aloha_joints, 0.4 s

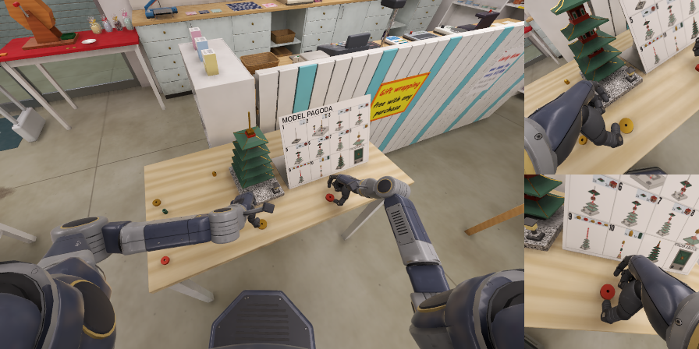R joints 70 34 -70 79 58 -59 -12, 521 -271 28, -5 34 -94, 99 15 0, 36, tips 15 12 112, 15 82 112, 6 44 74, -10 40 66, -22 39 60. L joints 44 51 -114 113 6 -71 104, 411 23 77, 6 -35 -93, -99 -17 0, 30, tips 16 -16 108, 16 -78 108, 6 -44 74, -10 -40 66, -21 -39 60. Torso joints 565. Base. Camera 108 1 680, 62 1 -79, 1 -100 0
[0.760, 0.895, -1.988, 1.979, 0.111, -1.239, 1.809, 0.31, 0.016, -0.016, 0.108, 0.016, -0.078, 0.108, 0.006, -0.044, 0.074, -0.010, -0.040, 0.066, -0.021, -0.039, 0.060, 1.215, 0.588, -1.213, 1.374, 1.016, -1.024, -0.206, 0.37, 0.015, 0.012, 0.112, 0.015, 0.082, 0.112, 0.006, 0.044, 0.074, -0.010, 0.040, 0.066, -0.022, 0.039, 0.060, 0.565, 0.000, 0.000, 0.000]

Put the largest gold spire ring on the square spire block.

[0.722, 0.814, -2.070, 1.865, -0.006, -1.175, 1.863, 0.31, 0.016, -0.016, 0.107, 0.016, -0.078, 0.108, 0.006, -0.044, 0.074, -0.010, -0.041, 0.066, -0.021, -0.039, 0.060, 1.215, 0.587, -1.213, 1.373, 1.016, -1.023, -0.208, 0.38, 0.015, 0.012, 0.112, 0.015, 0.082, 0.112, 0.005, 0.044, 0.074, -0.010, 0.041, 0.066, -0.021, 0.039, 0.060, 0.566, 0.000, 0.000, 0.000]
